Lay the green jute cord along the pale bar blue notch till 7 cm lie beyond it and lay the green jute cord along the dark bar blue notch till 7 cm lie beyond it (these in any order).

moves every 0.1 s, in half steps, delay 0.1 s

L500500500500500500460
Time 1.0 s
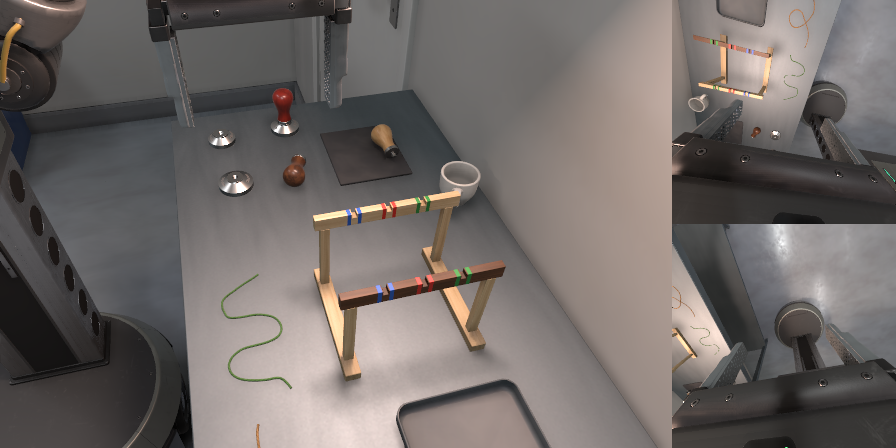C546 R380555289500600500403500475110e316493332 L483557341500600500403500475110e454495397

L497512505500508500460
L492534513500518500460e509508529
L485560524500532500460e520518548
L481580533500542500460
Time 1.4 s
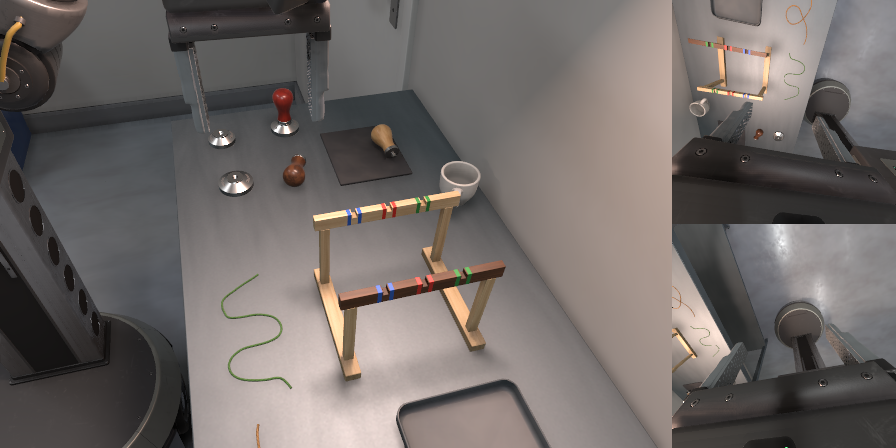C546 R380555289500600500403500475110e316493332 L482564343500600500401500487070e456496402

L479594538500550500460
L477600541500552500469
L475602540500554500500
L475602540498554501500
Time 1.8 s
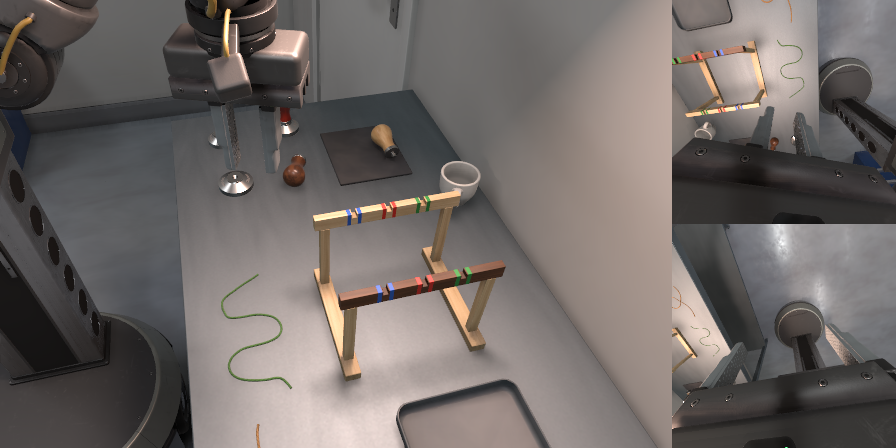C546 R380555289500600500403500475110e316493332 L477584351500600500403500523026e466507413

L477600539501554502500
L477600541501554502500
L478596536500552500500
L479588532500548500500e525538513
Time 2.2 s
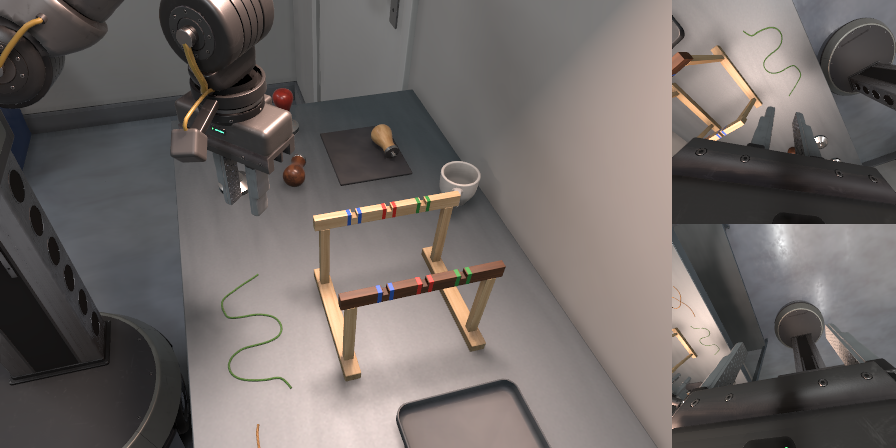C546 R380555289500600500403500475110e316493332 L472605359500600500418500557026e476520419

L483572526500538500500e512518505
L488552521500526500500e508514504
L491530511500516500500
hold
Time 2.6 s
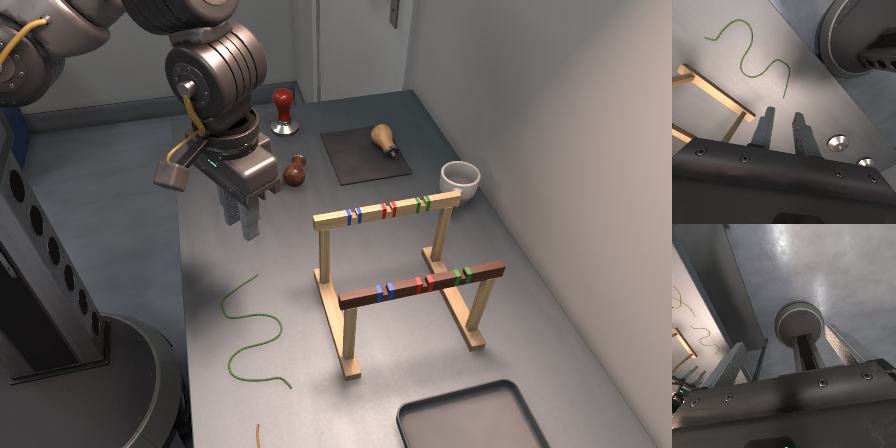C546 R379555289500600500403500475110e316493332 L469616363500600500432500573026e478524420

hold
hold
hold
L500518500
L501538502
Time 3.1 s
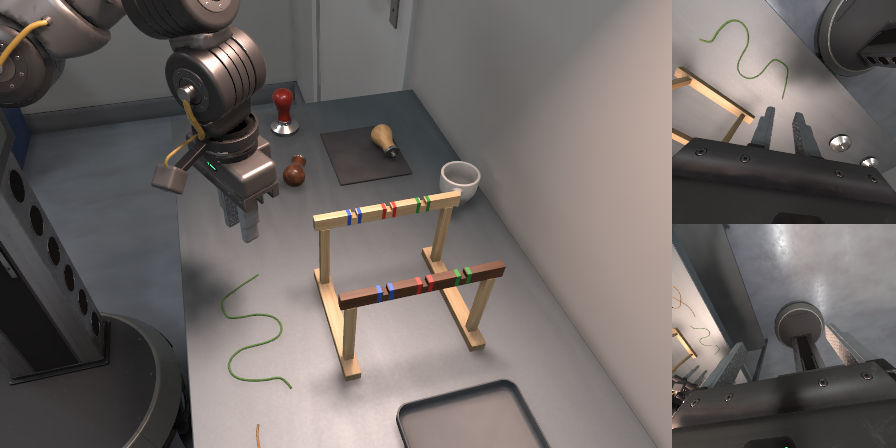C546 R380555289500600500403500475110e316493332 L469617363500600500432500574026e479525420

L501560502
L502570499
L500572500
L500564500
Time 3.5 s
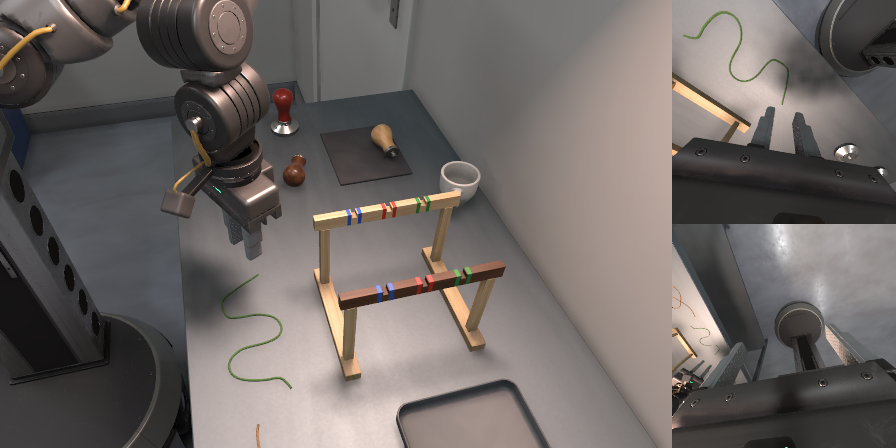C546 R380555289500600500403500475110e316493332 L470629363499600500432499574026e485535416

L498552501
L498542501
L500532500
L500526500
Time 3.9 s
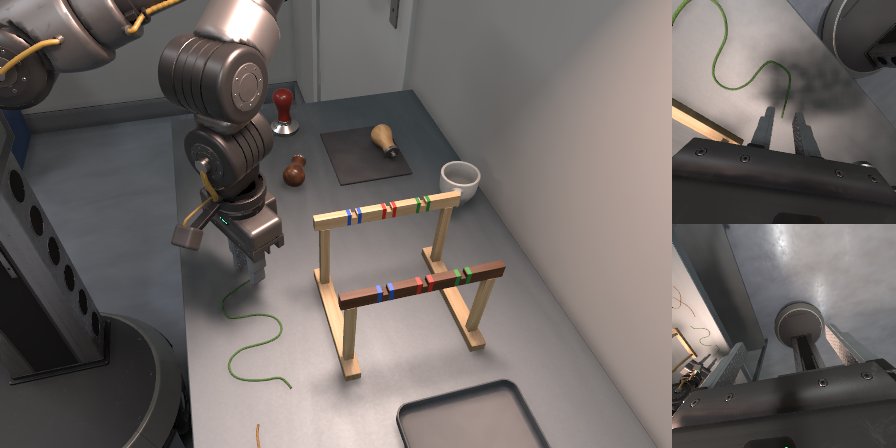C546 R380555289500600500403500475110e316493332 L470640363499600500432499574026e489543413

L497514499
L497506499
hold
L500502500
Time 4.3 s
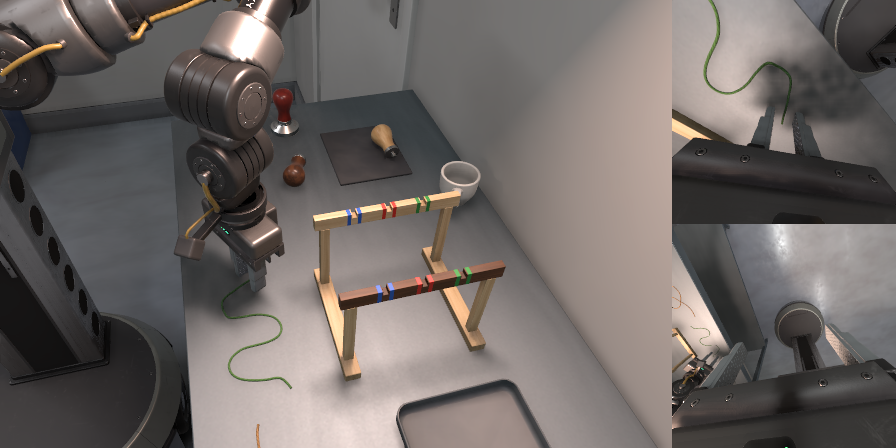C546 R380555289500600500403500475110e316493332 L470642363500600500432500574026e490545413

hold
hold
L500506500
L500508500
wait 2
L500504500
L500502500500500500474
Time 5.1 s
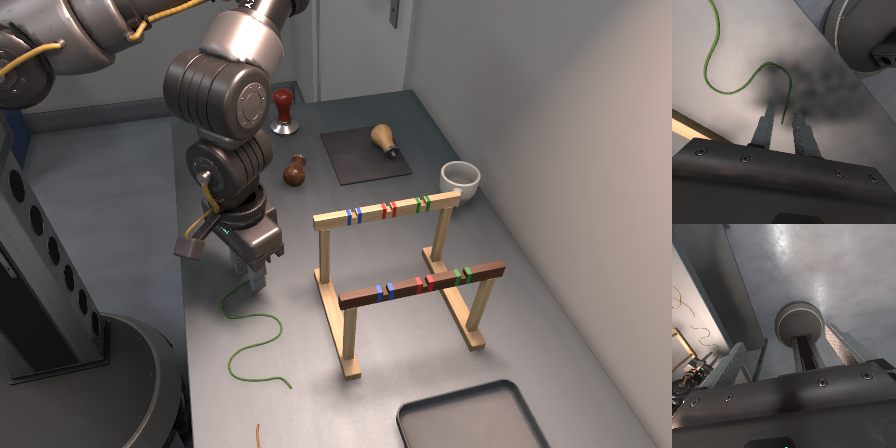C546 R379555289500600500403500475110e316493332 L470642363500600500432500574026e490545413

hold
hold
hold
hold
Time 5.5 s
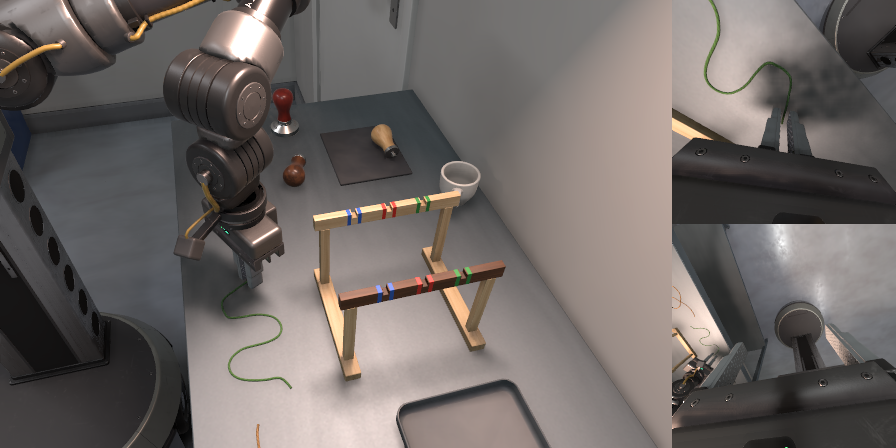C546 R380555289500600500403500475110e316493332 L470642363500600500432500574001e490544413

hold
L500498500
L500478500500498500500
L501450497500496500500
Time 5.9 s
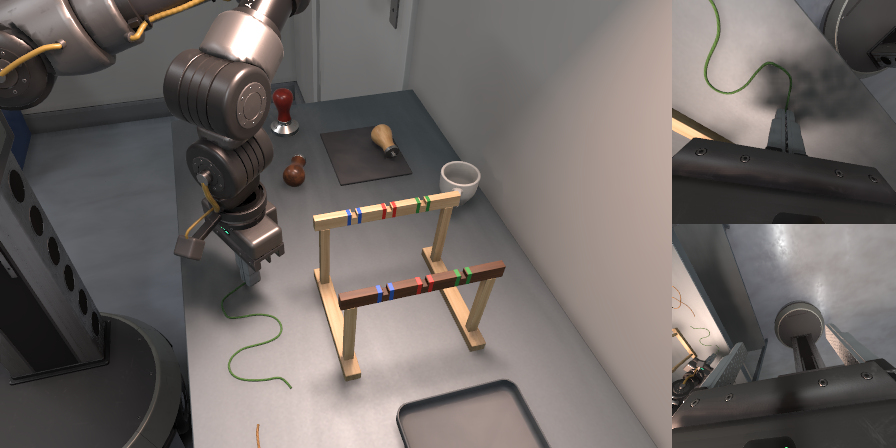C546 R380555289500600500403500475110e316493332 L470641363500600500432500573001e489543413

L503422489500492500500
L508404479500486500500
L515400462500480500500
L523404446500474500500
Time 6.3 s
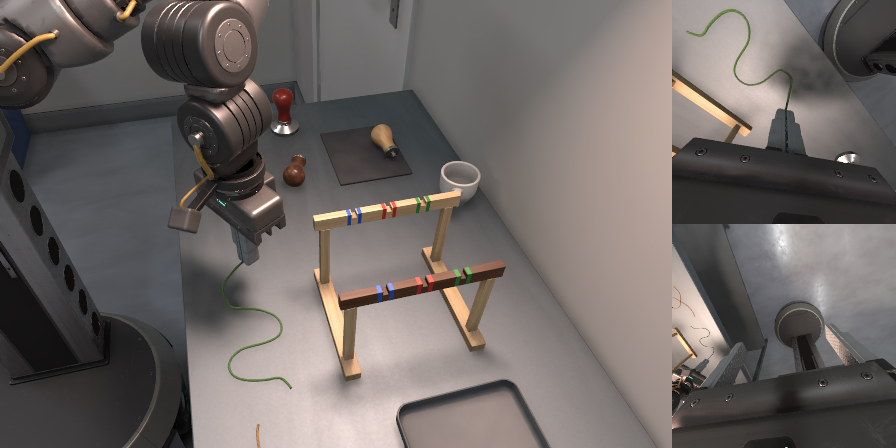C546 R379555289500600500403500475110e316493332 L472623359500600500426500567001e483529414

L527414434501470502500
L531418427501468502500
L532422424500470500500
L534420422500470500500
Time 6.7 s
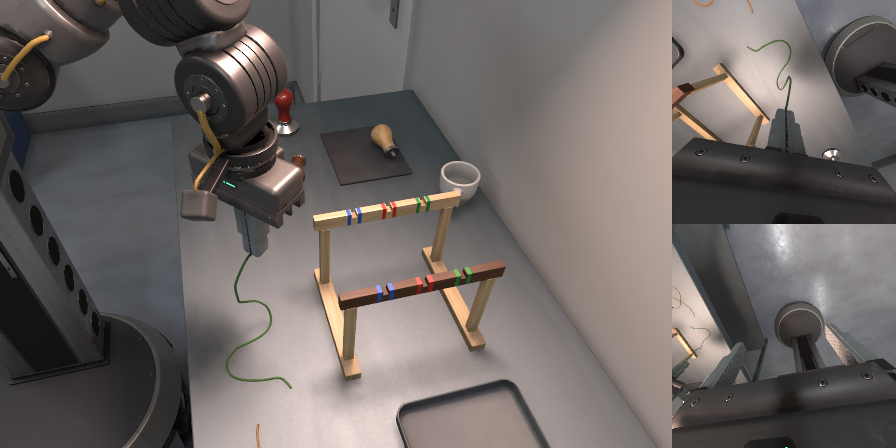C546 R380555289500600500403500475110e316493332 L478605345500600500413500549001e477517404

L532420422500470500500
L532420422498470501500
L534422422497470499500
L535424426499470498500
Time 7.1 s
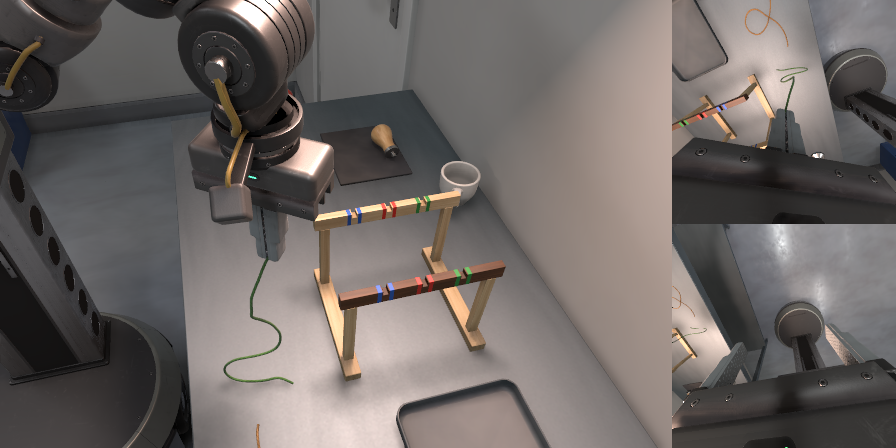C546 R380555289500600500403500475110e316493332 L485589329499600500405499530001e470508390

L547428432499470498500
L561436440500468500500
L585460464500466500500
L601486488500466500500
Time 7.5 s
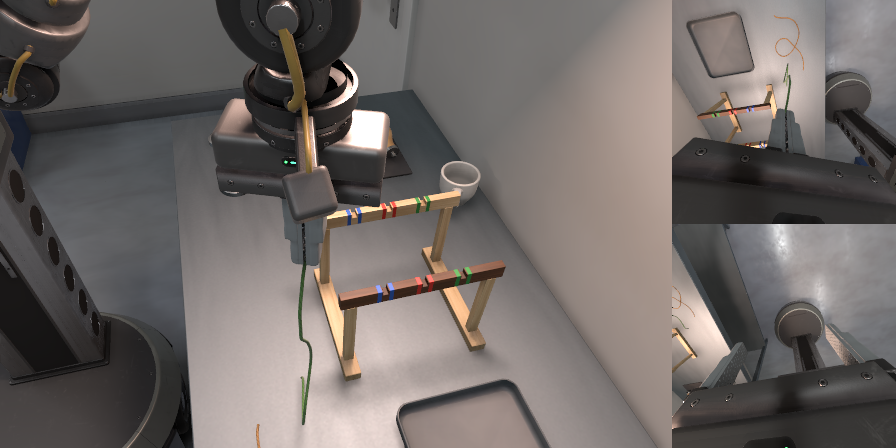C546 R379555289500600500403500475110e316493332 L497576317499600500400499508001e462504372

L595522515499466498500
L577548536499466498500
L545566548499470498500
L520568550500476500500
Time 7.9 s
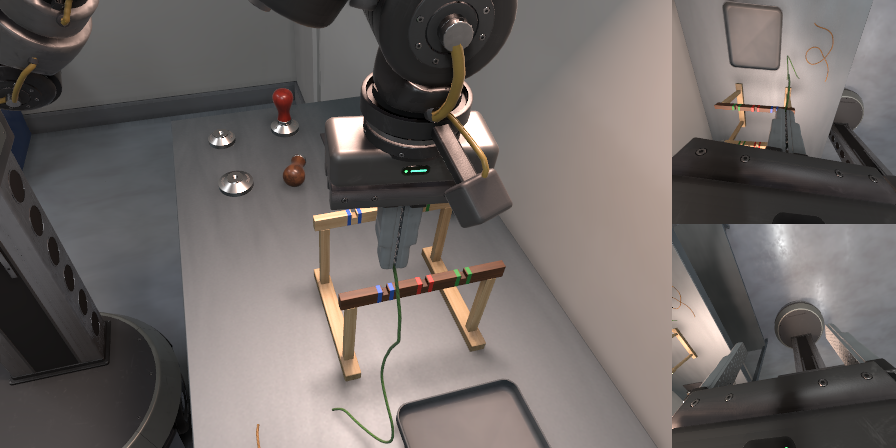C546 R380555289500600500403500475110e316493332 L513584323499600500401499485001e470511372

L506556538500482500500
L502540527500488500500
L500520513
L499508504500498500500
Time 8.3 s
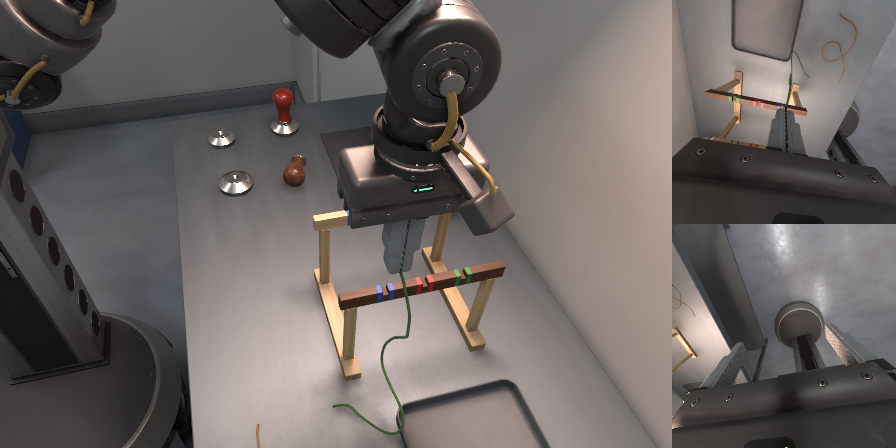C546 R380555289500600500403500475110e316493332 L513593329499600500403499476001e475516380

hold
hold
hold
hold
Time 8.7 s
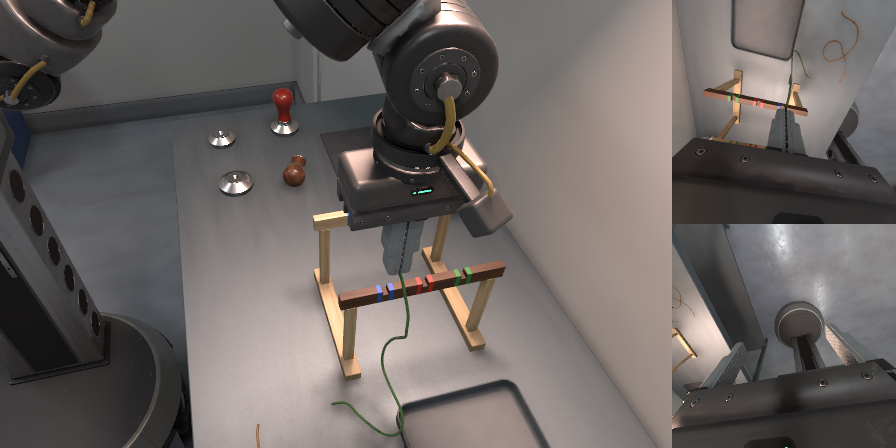C546 R380555289500600500403500475110e316493332 L513593329499600500403499475001e476516380

hold
hold
hold
hold
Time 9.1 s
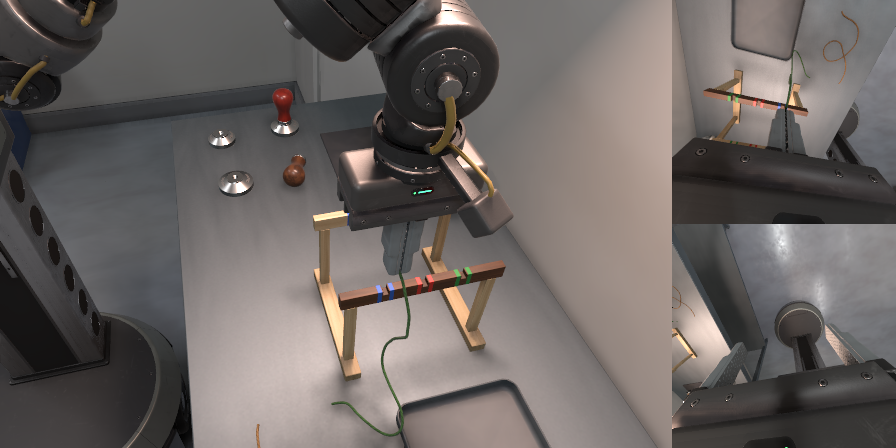C546 R380555289500600500403500475110e316493332 L513593329499600500403499475001e476516380

hold
hold
L497512503
L496524506
L495540512
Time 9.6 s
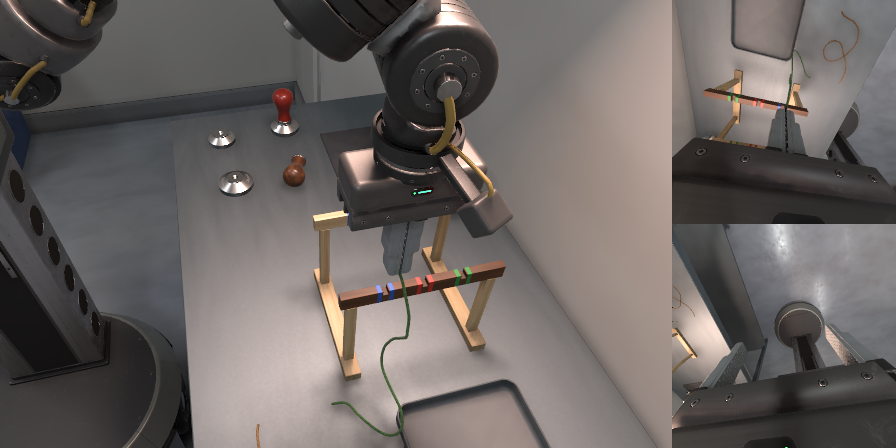C546 R380555289500600500403500475110e316493332 L513595329499600500403499475001e477517381

L494546519
L493544530
L491534537
L491522537
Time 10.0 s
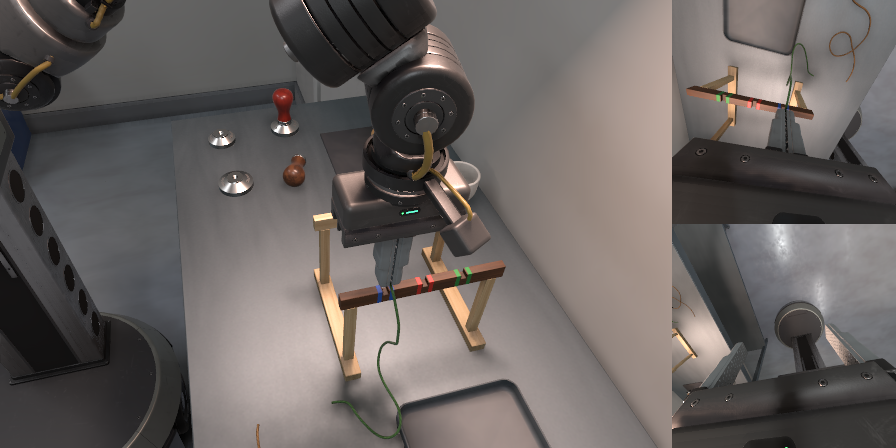C546 R380555289500600500403500475110e316493332 L512603334499600500403499475001e481522388

L490516535
L491518532e505506534
L491522537
L489516545e500500544
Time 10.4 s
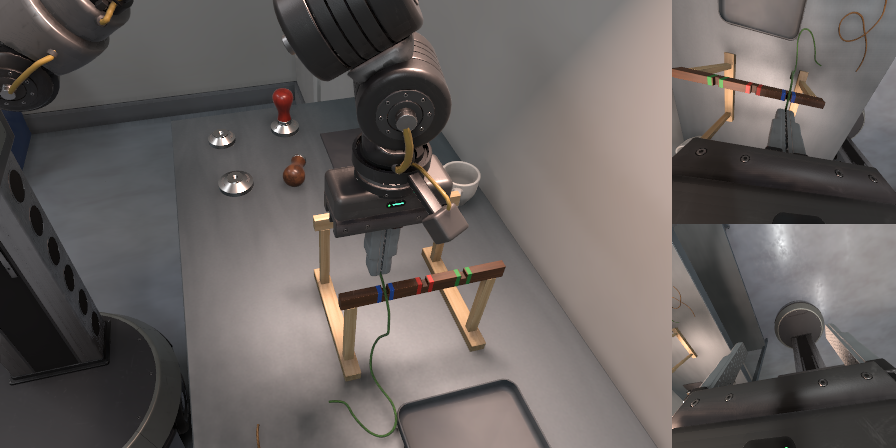C546 R380555289500600500403500475110e316493332 L510608341500600500403499475001e482524396

L486504555e493492551
L485488557e486486555
L484478556e484486554
L486478553502500499500e480480549
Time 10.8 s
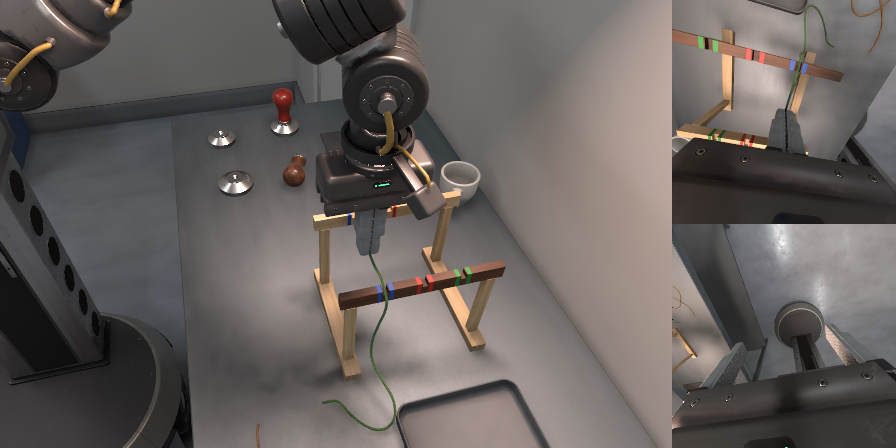C546 R380555289500600500403500475110e316493332 L507608351499600499403499475001e480522407

L487484552e474474544
L487492552e476482543
L487498552e483494545
L489504545e490502541
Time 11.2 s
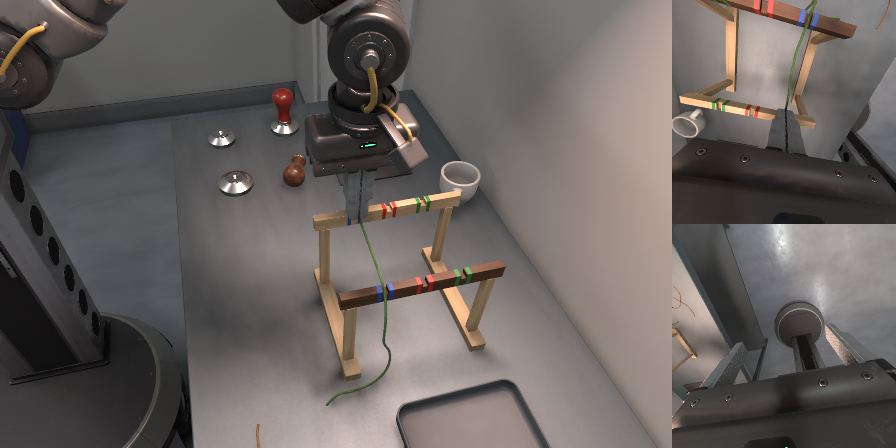C546 R380555289500600500403500475110e316493332 L504605362500600500403500475001e475519417

L493508536e494504533
L491518532e497510528
L491530532e499514530
L491544532
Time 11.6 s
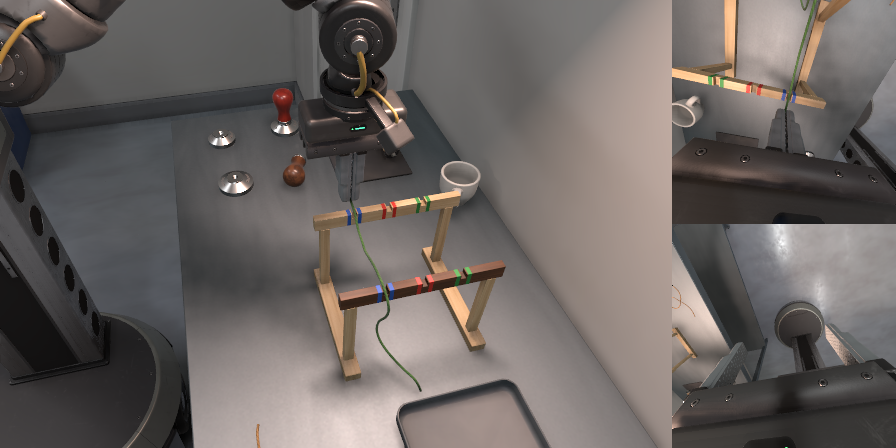C546 R380555289500600500403500475110e316493332 L503608370500600500403500475001e474521423

L491554532
L492558528
L496554520
L497540511
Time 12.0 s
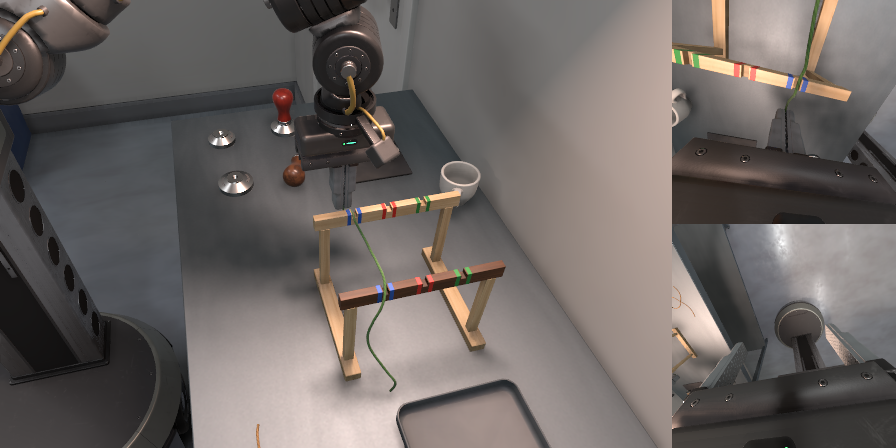C546 R380555289500600500403500475110e316493332 L501619376500600500403500475001e476527428

L497528505
hold
hold
hold
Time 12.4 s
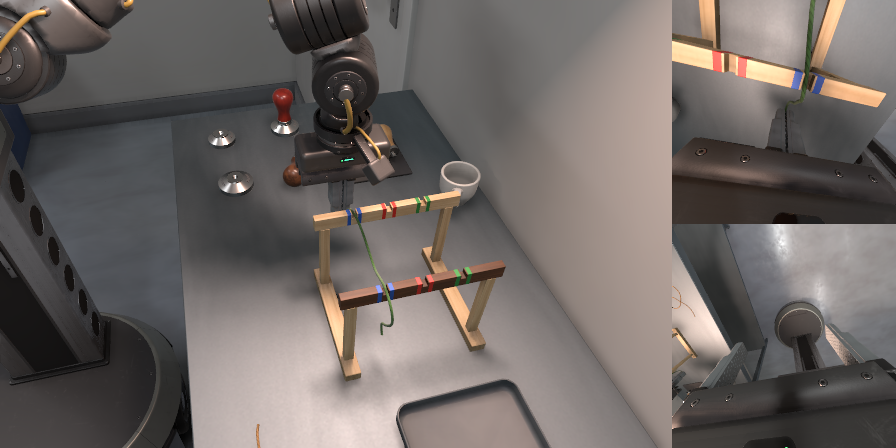C546 R380555289500600500403500475110e316493332 L501624377500600500403500475001e477528428

L498500501
hold
hold
hold
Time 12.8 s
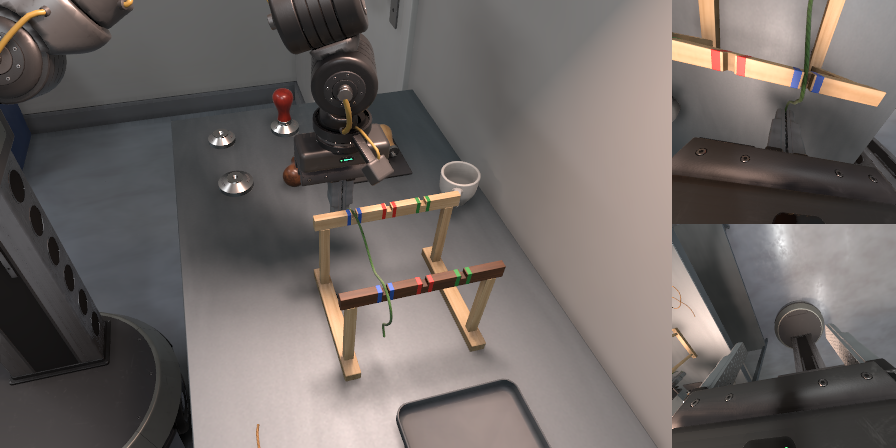C546 R380555289500600500403500475110e316493332 L501624377500600500403500475001e477528428

hold
hold
hold
hold
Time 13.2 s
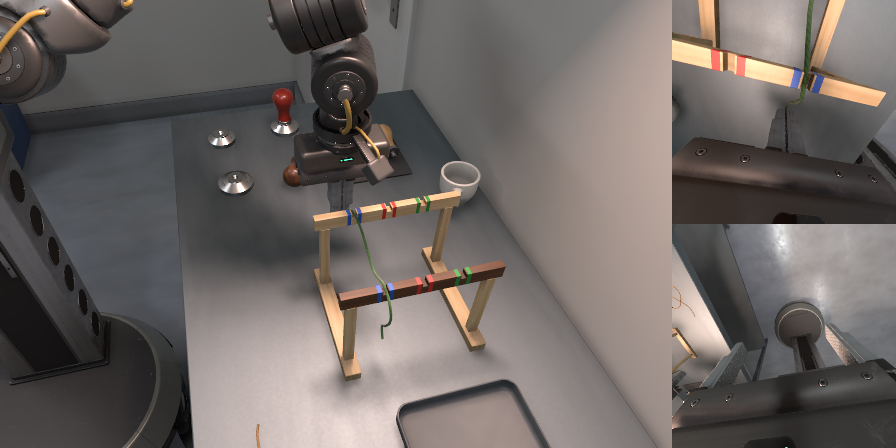C546 R380555289500600500403500475110e316493332 L501624377500600500403500475001e477528428

hold
hold
hold
hold
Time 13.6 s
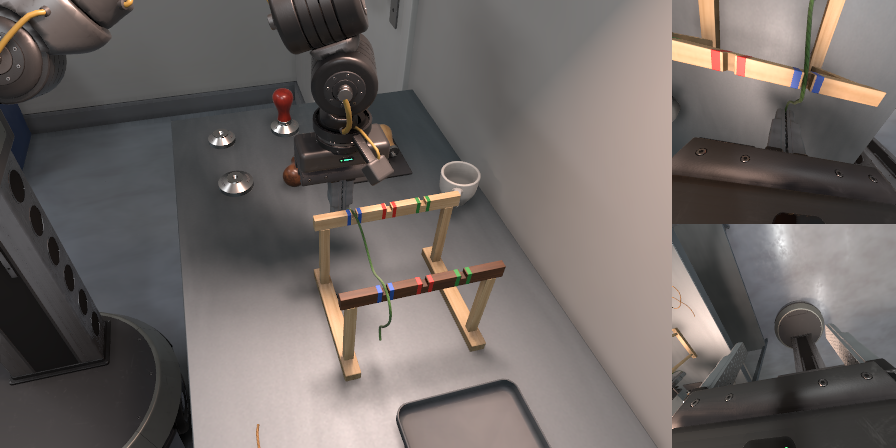C546 R380555289500600500403500475110e316493332 L501624377500600500403500475001e477528428

hold
hold
hold
hold
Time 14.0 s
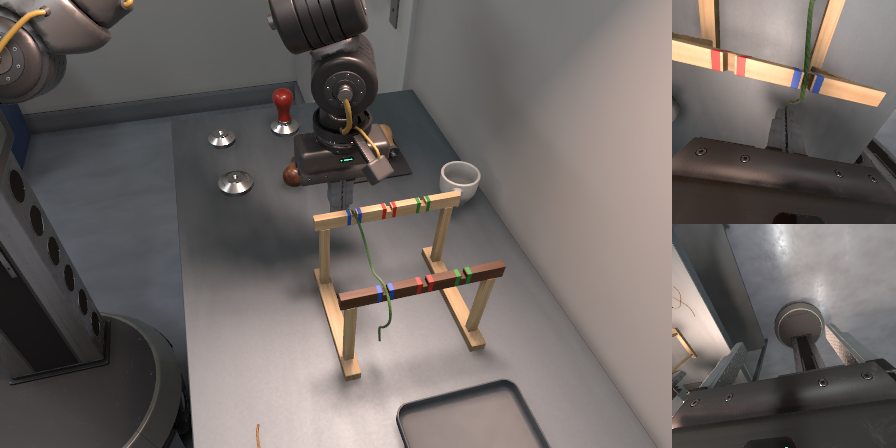C546 R380555289500600500403500475110e316493332 L501624377500600500403500475001e477528428

hold
hold
hold
hold
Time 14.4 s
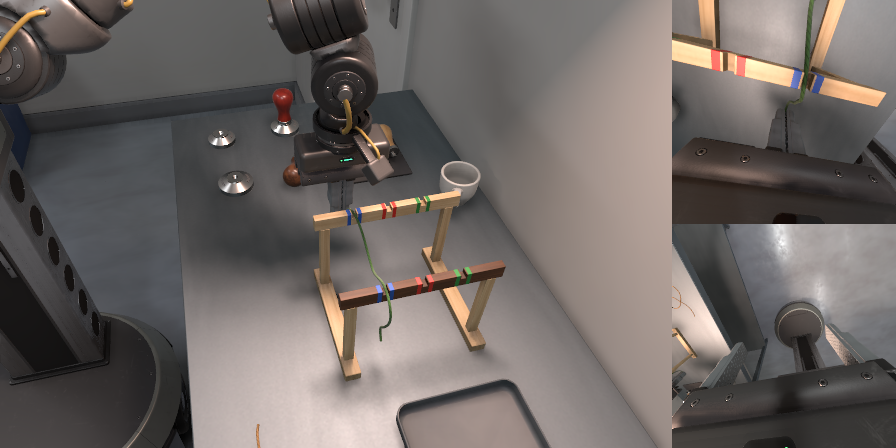C546 R380555289500600500403500475110e316493332 L501624377500600500403500475001e477528428

hold
hold
L500500500500500500525
hold
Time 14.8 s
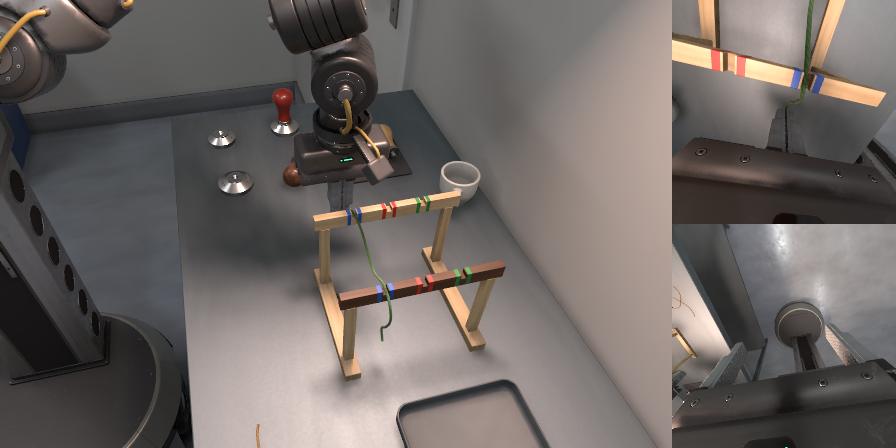C546 R380555289500600500403500475110e316493332 L501624377500600500403500475001e478529428

hold
hold
hold
hold
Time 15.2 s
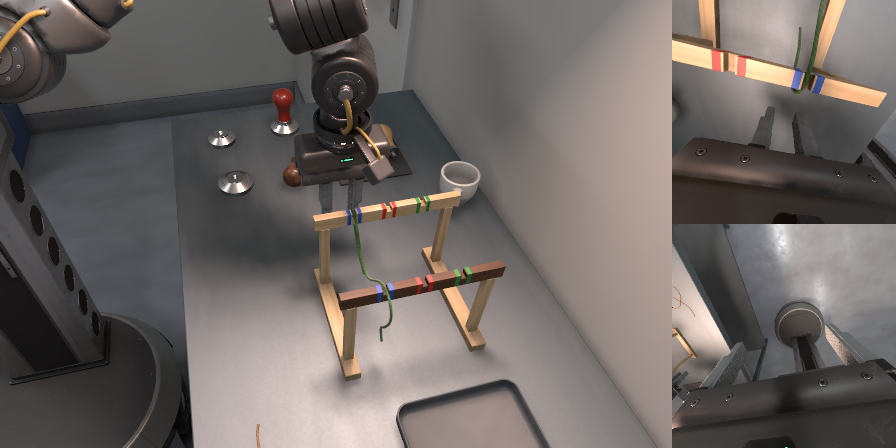C546 R380555289500600500403500475110e316493332 L501624377500600500403500475026e478529428

L499496503
L496484514
L492466528
L492442534
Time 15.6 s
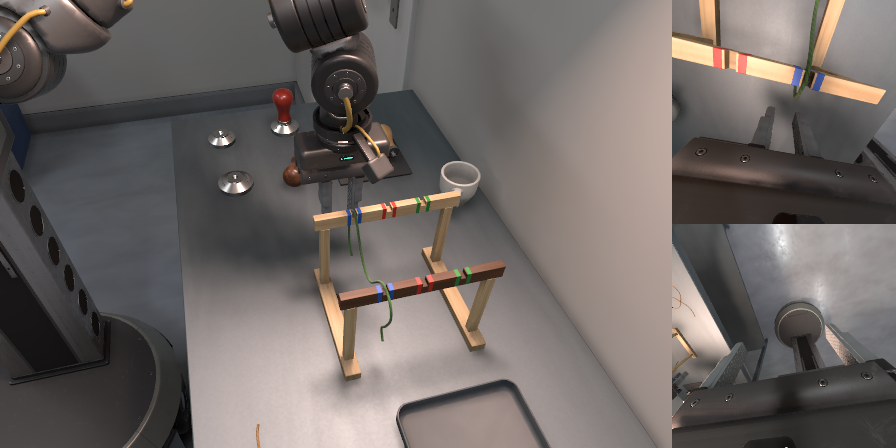C546 R380555289500600500403500475110e316493332 L500622378499600500403500475026e475526431

L493424530
L494408521
L495398512
L498396507
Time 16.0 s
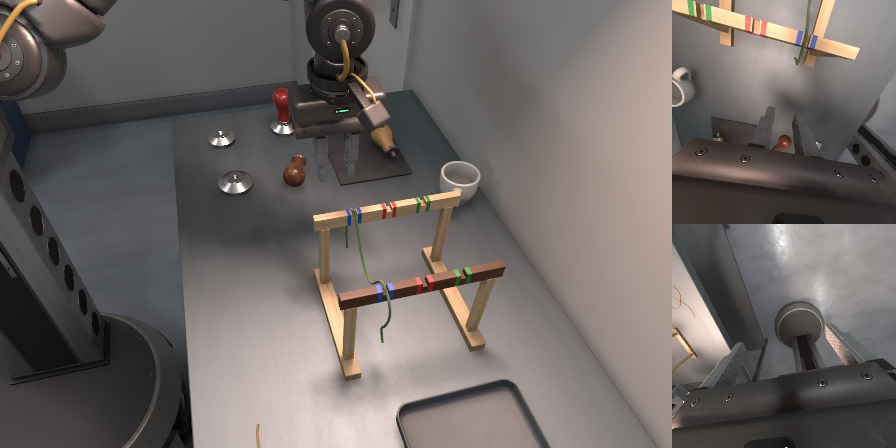C546 R380555289500600500403500475110e316493332 L499606384500600500403500475026e465516434

L498406507
L499426504
L499448504
L499474503
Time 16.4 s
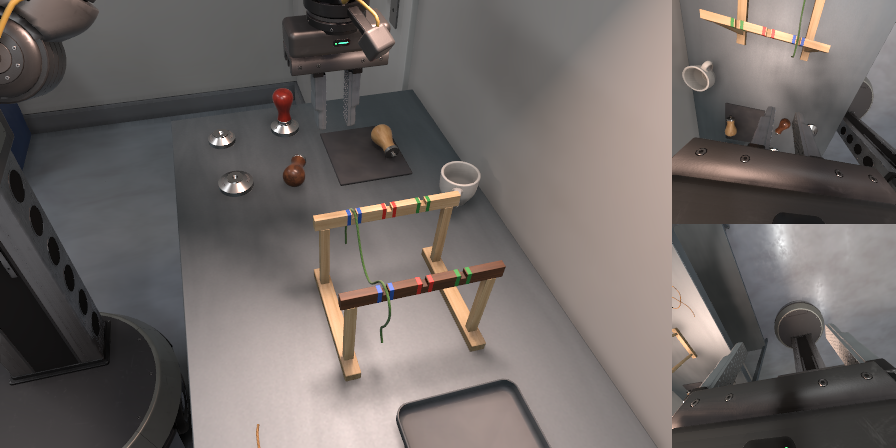C546 R379555289500600500403500475110e316493332 L499588385500600500403500475026e457508433

hold
hold
hold
L500500500
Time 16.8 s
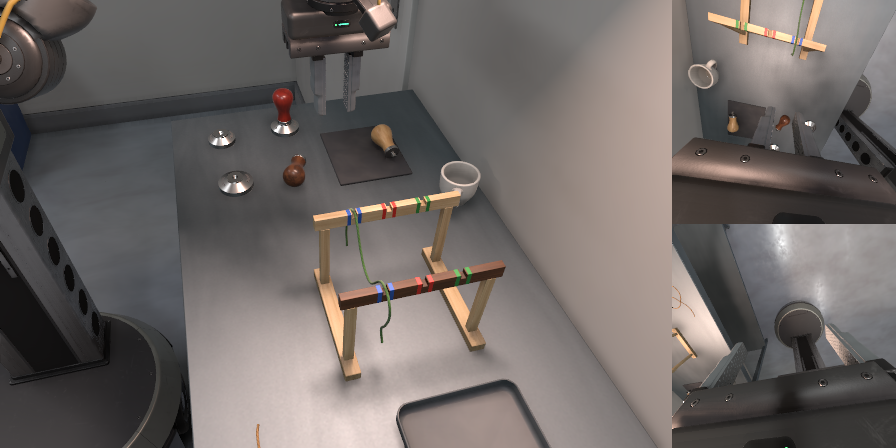C546 R380555289500600500403500475110e316493332 L499586385500600500403500475026e457507432

hold
hold
hold
hold
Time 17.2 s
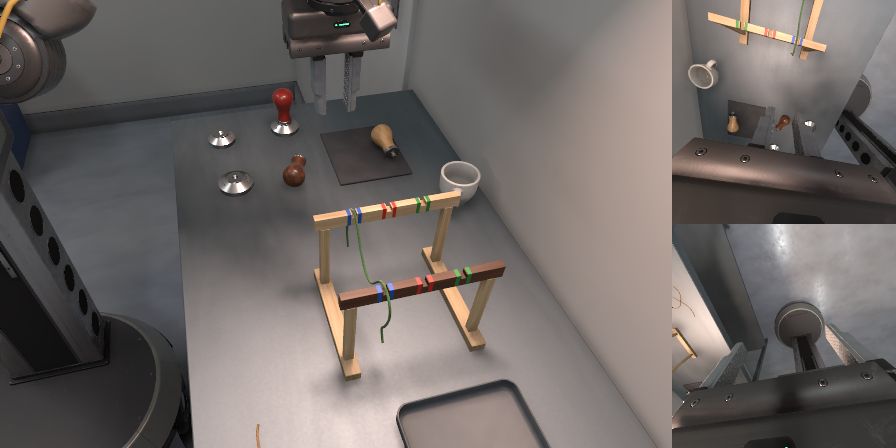C546 R380555289500600500403500475110e316493332 L499586385500600500403500475026e457507432

hold
hold
hold
hold
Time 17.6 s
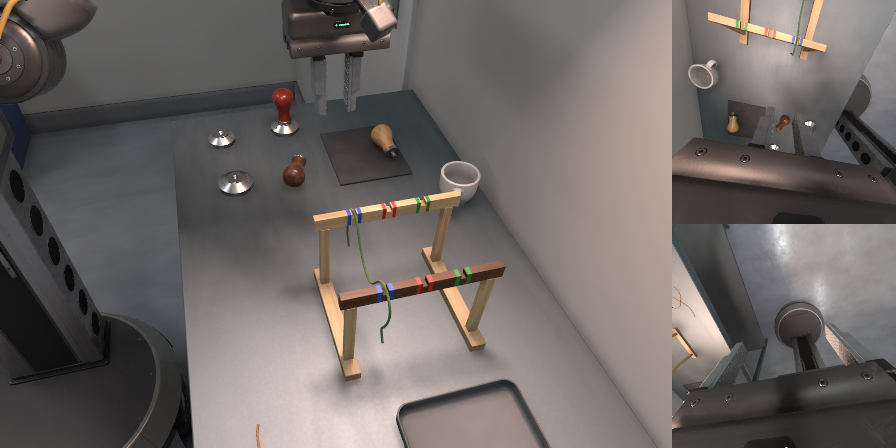C546 R380555289500600500403500475110e316493332 L499586385500600500403500475026e457507432

hold
hold
hold
hold
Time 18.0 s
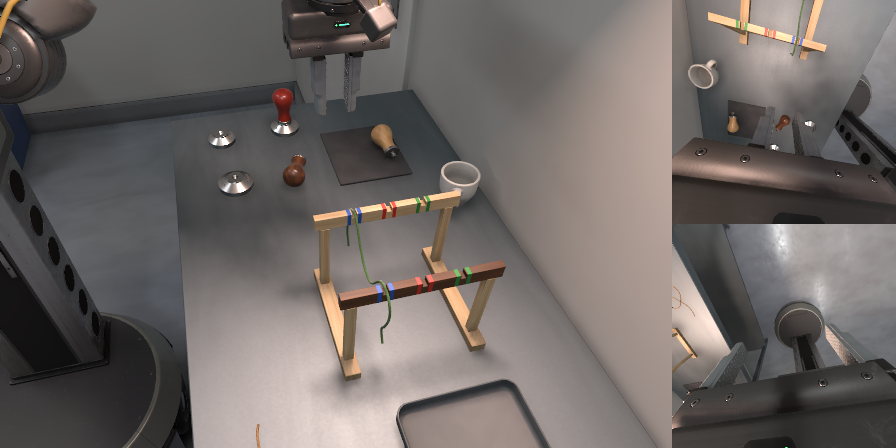C546 R380555289500600500403500475110e316493332 L499586385500600500403500475026e457507432

done
